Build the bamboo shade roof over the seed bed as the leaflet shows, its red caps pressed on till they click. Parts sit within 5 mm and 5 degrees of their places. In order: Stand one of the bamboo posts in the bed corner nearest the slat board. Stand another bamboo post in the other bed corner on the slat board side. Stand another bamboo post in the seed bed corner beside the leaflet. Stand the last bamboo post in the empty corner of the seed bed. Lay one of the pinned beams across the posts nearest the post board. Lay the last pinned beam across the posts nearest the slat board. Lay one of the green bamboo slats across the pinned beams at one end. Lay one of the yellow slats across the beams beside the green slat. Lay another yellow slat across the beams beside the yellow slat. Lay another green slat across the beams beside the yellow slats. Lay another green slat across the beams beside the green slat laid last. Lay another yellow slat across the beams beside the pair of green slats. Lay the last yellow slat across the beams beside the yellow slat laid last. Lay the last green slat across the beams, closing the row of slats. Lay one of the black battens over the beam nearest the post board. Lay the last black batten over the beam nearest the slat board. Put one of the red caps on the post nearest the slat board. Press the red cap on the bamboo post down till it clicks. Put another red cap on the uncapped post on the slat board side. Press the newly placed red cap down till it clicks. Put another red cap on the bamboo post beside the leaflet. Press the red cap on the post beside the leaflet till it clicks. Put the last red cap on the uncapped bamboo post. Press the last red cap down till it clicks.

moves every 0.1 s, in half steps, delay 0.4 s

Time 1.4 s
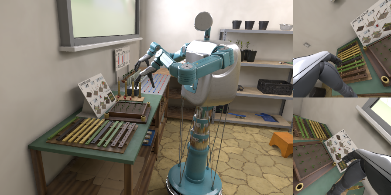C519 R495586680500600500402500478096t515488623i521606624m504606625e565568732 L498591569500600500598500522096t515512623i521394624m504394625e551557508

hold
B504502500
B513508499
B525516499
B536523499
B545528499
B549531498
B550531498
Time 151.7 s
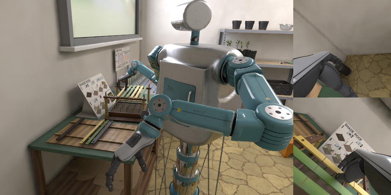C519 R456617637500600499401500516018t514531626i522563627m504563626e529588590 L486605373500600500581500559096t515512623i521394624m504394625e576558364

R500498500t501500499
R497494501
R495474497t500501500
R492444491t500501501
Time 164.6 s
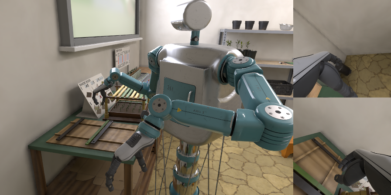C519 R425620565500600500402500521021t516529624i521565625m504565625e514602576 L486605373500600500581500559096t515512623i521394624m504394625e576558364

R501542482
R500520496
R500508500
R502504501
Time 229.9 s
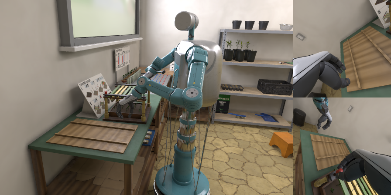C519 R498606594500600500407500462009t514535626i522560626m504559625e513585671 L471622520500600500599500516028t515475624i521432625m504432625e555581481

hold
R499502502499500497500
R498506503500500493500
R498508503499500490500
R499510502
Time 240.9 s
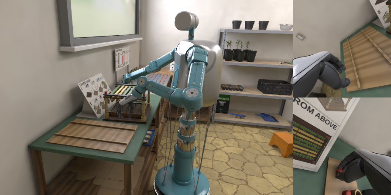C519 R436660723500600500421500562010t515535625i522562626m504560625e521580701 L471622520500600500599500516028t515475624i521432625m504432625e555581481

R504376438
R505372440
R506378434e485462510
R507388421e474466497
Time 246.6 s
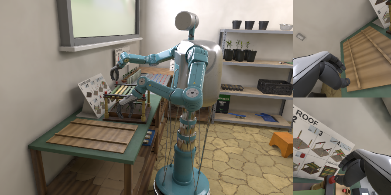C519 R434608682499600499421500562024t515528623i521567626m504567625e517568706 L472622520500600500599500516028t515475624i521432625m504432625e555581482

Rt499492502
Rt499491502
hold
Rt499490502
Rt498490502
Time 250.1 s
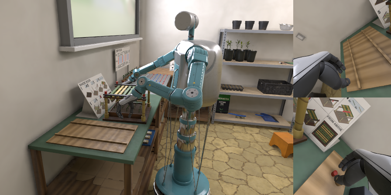C519 R452652727500600500401500515025t515527624i521567626m504567625e541571724 L471622520500600500599500516028t515475624i521432625m504432625e555581482

hold
Re507518495
Re513530489
R500502500e513534486
Re511532485
Re510532483
Re509532480
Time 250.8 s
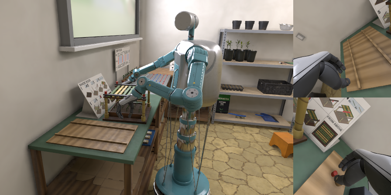C519 R452652727500600500401500515025t515527624i521567626m504567625e542573723 L471622520500600500599500516028t515475624i521432625m504432625e555581481

Re509534477
Re507534476
Re504534473
Re502534469
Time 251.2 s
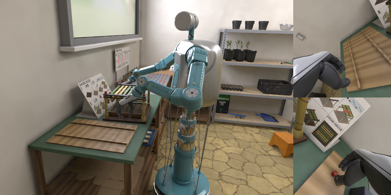C519 R452652727500600499401500515025t515527624i521567626m504567625e544579720 L471622520500600500599500516028t515475624i521432625m504432625e555581481

Re501532470
hold
hold
hold
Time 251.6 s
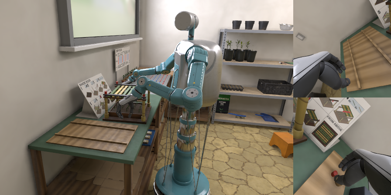C519 R452652727500600499401500515025t515527624i521567626m504567625e546586715 L471622520500600500599500516028t515475624i521432625m504432625e555581481

R500500500
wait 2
R495516501
R489538503
R490544501
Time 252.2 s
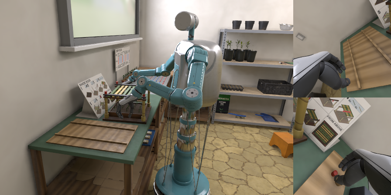C519 R452652727500600500401500515025t515527624i521567626m504567625e546590711 L471622520500600500599500516028t515475624i521432625m504432625e555581481

R495532501503500499500
R499518502
R499510502
hold
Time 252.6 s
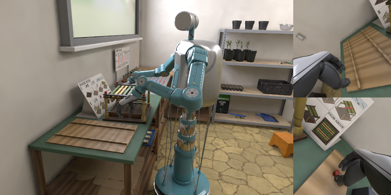C519 R451657727500600499401500515025t515527624i521567626m504567625e543591710 L471622520500600500599500516028t515475624i521432625m504432625e555581481

hold
hold
Rt500504500i501497500m500497500
hold
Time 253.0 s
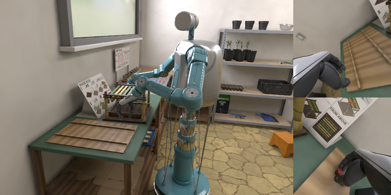C519 R451660728500600501401500514025t515527624i521567626m504567625e541591707 L471622520500600500599500516028t515475624i521432625m504432625e555581481

Rt500504500m500497500
Rt500505500i500497500m500496500
Rt500505500
Rt500505500i500497500m500496499
Rt501506500i500497500m500495499
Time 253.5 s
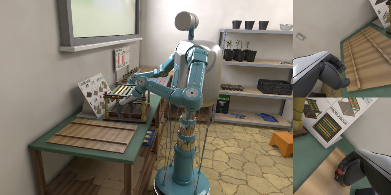C519 R451660728500600501401500514020t515530624i522565626m504565625e541591707 L471622520500600500599500516028t515475624i521432625m504432625e555581481

Rt500507499
Rt500509498m500495499
R500502500t499509498i500496500m500495498
Rt499509498
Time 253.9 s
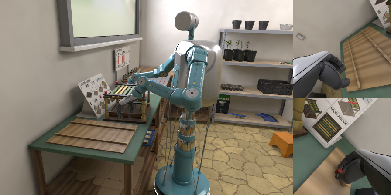C519 R451660728500600501401500515013t515534625i522563626m504561625e541591707 L471622520500600500599500516028t515475624i521432625m504432625e555581481

Rt499509498
Ri499496499
R501488498
R501462498
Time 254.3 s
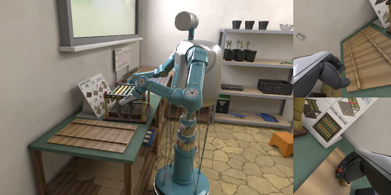C519 R451660728500600501401500515010t515536625i522563627m504559625e541591707 L471622520500600500599500516028t515475624i521432625m504432625e555581481

R503432488499492502500
R506408466499478502500
R513398443500464500500
R518394425499454497500
R522392415499448497500
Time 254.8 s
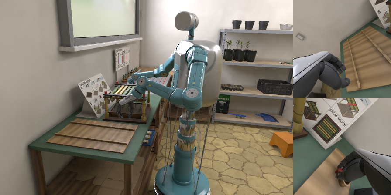C519 R451657727500600500401500515010t515536625i522563627m504559625e542591709 L471622520500600500599500516028t515475624i521432625m504432625e555581481

R524392412498446499500
R528394412498446499500
R531396414498446499500
R537400417498444499500
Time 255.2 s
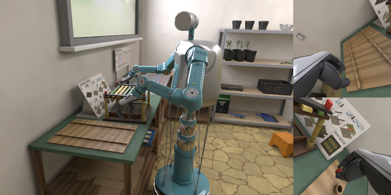C519 R453637717500600501400500492010t515536625i522563627m504559625e549587716 L471622520500600500599500516028t515475624i521432625m504432625e555581481

R544404421498444499500
R558416428498446499500
R579430435498446499500
R600454443498446499500e531484518
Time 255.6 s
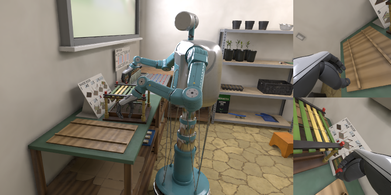C519 R459615699500600501410500455010t515536625i522563627m504559625e549580722 L471622520500600500599500516028t515475624i521432625m504432625e555581481

R619482451498446499500e552490521
R625508452498446499500e564494521
R624528450499446497500e562500513
R606538453499452497500
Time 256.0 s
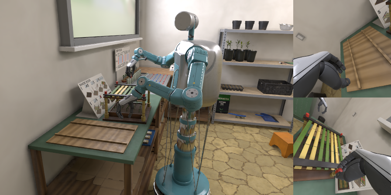C519 R471598684500600501434500425010t515536625i522563627m504559625e548574725 L471622520500600500599500516028t515475624i521432625m504432625e555581481

R579544463498462499500
R549538475498476499500
R523526488
R506516497
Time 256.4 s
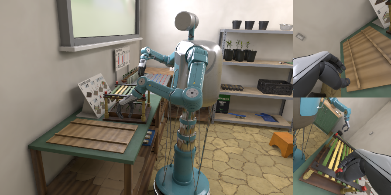C519 R496598674499600501467501406010t515536625i522563627m504559625e560573729 L471622520500600500599500516028t515475624i521432625m504432625e555581481

R500508500
R500504500
hold
R500500500500498500500
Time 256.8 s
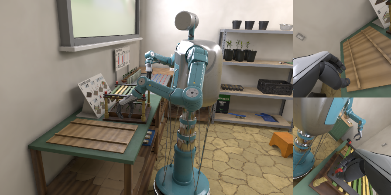C519 R508605668500600500485500401010t515536625i522563627m504559625e567575729 L471622520500600500599500516028t515475624i521432625m504432625e555581482

hold
hold
hold
R500502500502500497500
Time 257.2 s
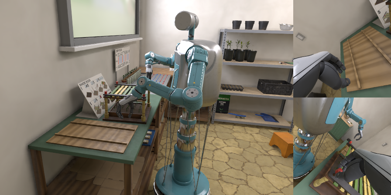C519 R508606668500600500485500401010t515536625i522563627m504559625e567575728 L471622520500600500599500516028t515475624i521432625m504432625e555581482

R499506502504500493500
R498508503505500491500
R499510502
R500512500
R500512500
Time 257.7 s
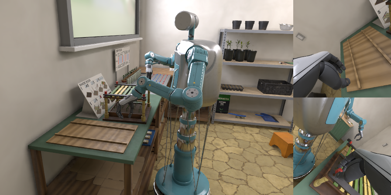C519 R508606668501600501486501401010t515536625i522563627m504559625e566575728 L471622520500600500599500516028t515475624i521432625m504432625e555581482

R500510500
R500508500
R500506500
R500504500
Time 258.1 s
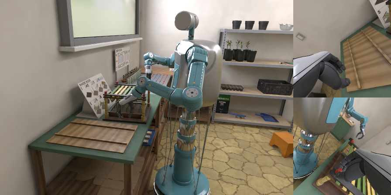C519 R508608669505600503486503401010t515536625i522563627m504559625e564576728 L471622520500600500599500516028t515475624i521432625m504432625e555581482

hold
hold
hold
Rt500504499i500498499m500498499
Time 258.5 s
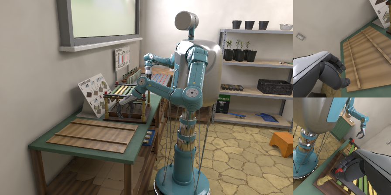C519 R508610669505600503486503401010t515536625i522563627m504559625e565576728 L471622520500600500599500516028t515475624i521432625m504432625e555581482

Rt500501500i500499500m500499500
Rt500499500i500501500m500501500
Rt500498500i500502500m500502500
Rt500498500i500503500m500503500
Rt500497500i500503500m500503500
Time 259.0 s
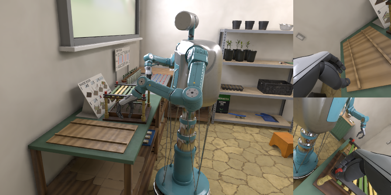C519 R508611669504600503486503401010t515536625i522563627m504559625e565576728 L471622520500600500599500516028t515475624i521432625m504432625e555581482

Rt500492499i499506499m500508500
Ri499503499
Ri499501499m501504500
Rm501500500
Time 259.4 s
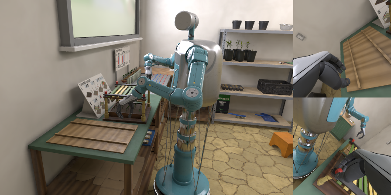C519 R508611669504600503486503401015t515533626i522565627m503561625e565576728 L471622520500600500599500516028t515475624i521432625m504432625e555581482

Rt501500500
Ri500499500
R499488497498500503500
R500466493496500507500
